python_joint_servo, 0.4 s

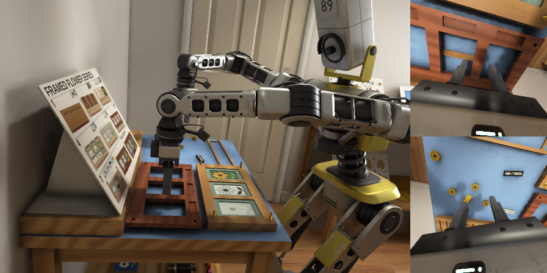R joints 124 62 -122 97 -75 87 -161, 444 -348 131, 0 0 -100, -19 98 0, 47. L joints 97 -3 -118 32 -62 82 -163, 599 59 57, 0 0 -100, 25 97 0, 47. Torso joints 286. Base. Camera 783 739 403, -36 -89 -28, -93 34 10
right.servo_j([2.169, 1.075, -2.133, 1.686, -1.301, 1.520, -2.810])
right.gripper.move(0.047)
left.servo_j([1.697, -0.047, -2.054, 0.562, -1.087, 1.434, -2.850])
left.gripper.move(0.047)
torso.move(0.286)
base.move(0.000, 0.000, 0.000)

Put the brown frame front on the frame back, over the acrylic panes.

left.servo_j([1.685, -0.050, -2.053, 0.552, -1.091, 1.420, -2.855])
left.gripper.move(0.044)
